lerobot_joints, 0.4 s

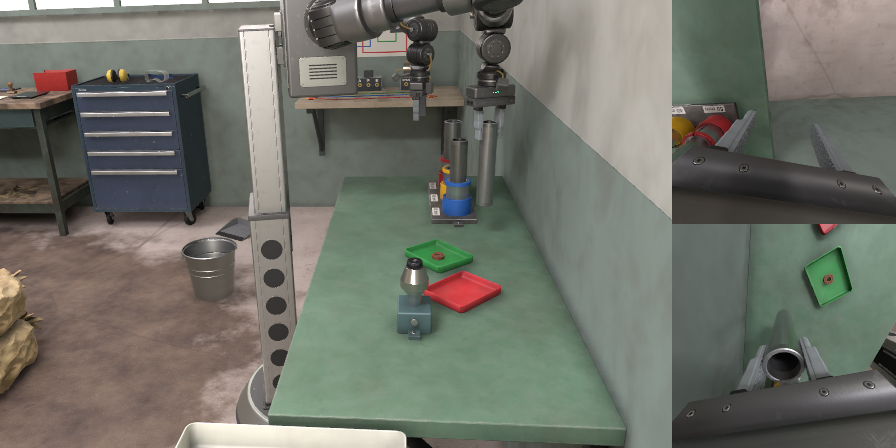R joints 106 40 -114 123 -72 4 69, 445 -271 287, -1 -1 -100, -98 -20 1, 43. L joints 100 56 -122 117 -67 -6 120, 426 389 210, 0 0 -100, 47 88 0, 75. Torso joints 933. Base. Camera -79 -1738 646, 8 93 -36, 99 -10 -4
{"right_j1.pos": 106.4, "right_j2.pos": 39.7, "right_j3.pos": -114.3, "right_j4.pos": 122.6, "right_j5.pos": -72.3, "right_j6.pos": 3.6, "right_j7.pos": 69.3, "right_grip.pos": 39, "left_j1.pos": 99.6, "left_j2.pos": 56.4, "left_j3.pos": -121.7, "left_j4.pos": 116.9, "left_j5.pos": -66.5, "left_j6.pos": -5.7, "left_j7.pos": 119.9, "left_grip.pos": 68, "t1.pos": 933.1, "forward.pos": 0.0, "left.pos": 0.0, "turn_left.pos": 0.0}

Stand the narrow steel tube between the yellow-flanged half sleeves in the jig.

{"right_j1.pos": 109.7, "right_j2.pos": 21.3, "right_j3.pos": -113.8, "right_j4.pos": 108.4, "right_j5.pos": -69.1, "right_j6.pos": 12.4, "right_j7.pos": 58.0, "right_grip.pos": 30, "left_j1.pos": 99.6, "left_j2.pos": 56.6, "left_j3.pos": -121.7, "left_j4.pos": 117.0, "left_j5.pos": -66.4, "left_j6.pos": -5.8, "left_j7.pos": 119.8, "left_grip.pos": 68, "t1.pos": 934.0, "forward.pos": 0.1, "left.pos": 0.0, "turn_left.pos": 0.0}
